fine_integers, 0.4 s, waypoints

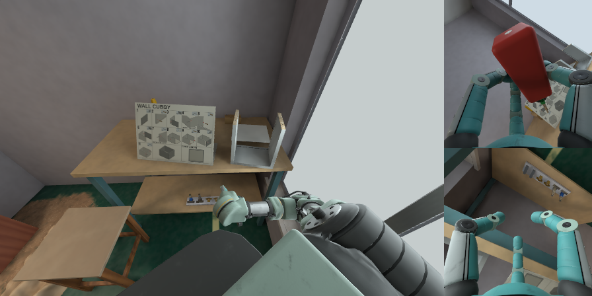R 399 -300 730, 50 -43 -75, 61 79 -5, 50, tips 0 -33 147, 29 17 147, -28 16 147. L 408 281 1243, 17 -91 37, -81 -34 -47, 26, tips 0 46 145, 10 -6 141, 1 -5 144. Base. Head -34 40. Camera 92 -47 1379, 63 -43 -65, -57 -82 0
39925,-30001,73007,7593,23274,-3585,5005,0,-3282,14664,2901,1662,14662,-2847,1633,14672,40798,28116,124270,8440,-11920,19559,2582,0,4594,14475,976,-624,14075,147,-499,14350,0,0,0,-6017,7017

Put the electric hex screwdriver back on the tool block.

39909,-29989,73007,7594,23273,-3587,4991,0,-3279,14722,2960,1674,14675,-2886,1690,14701,40744,28091,124362,8484,-11907,19521,3576,0,-480,12214,-2534,1514,10293,3797,2134,8864,3473,2407,-1434,-6013,7016
